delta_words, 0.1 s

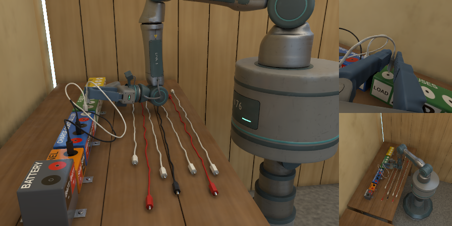R -273 270 965, -89 -16 -43, -43 1 90, 11. Base. Camera 1160, 0 34 94, 100 0 0

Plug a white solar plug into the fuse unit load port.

R down 10 tipaway 0 close 11 B500500500
